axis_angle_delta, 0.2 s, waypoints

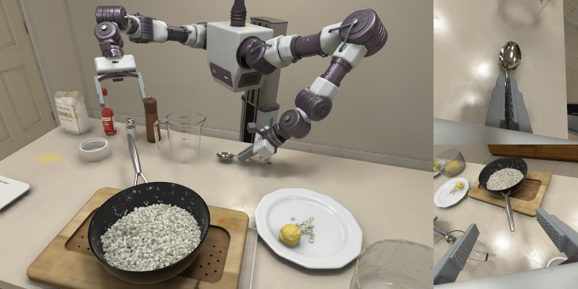R 602 253 234, 9 79 -60, 99 -12 -1, 104. L 285 400 18, 48 -52 -70, -67 -74 9, 6. Camera 747 1030 544, -44 -73 -52, -87 50 3

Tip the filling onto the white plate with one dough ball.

right position: 0.0 0.0 0.0; rotation: 0.59 0.12 -0.80 0.5
left position: 0.4 -0.4 -0.7; rotation: 0.59 -0.02 0.80 0.1; gripper: 0.0
